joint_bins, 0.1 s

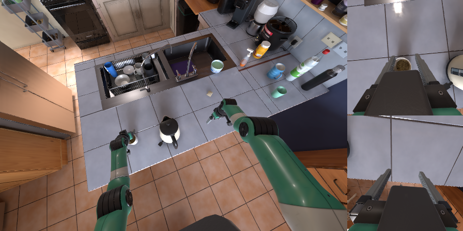R joints 25 53 2 0 -55 -25, 397 -381 127, 0 0 -100, 0 -100 0, 80. L joints -1 35 34 0 -40 0, 528 194 133, 49 0 -87, -1 -100 0, 56. Torso joints 628. Base. Camera 252 -21 903, 34 -13 -93, -37 -93 0

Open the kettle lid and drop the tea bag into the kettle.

128 128 128 128 128 128 255 121 115 154 125 122 133 153 128 128 128 128
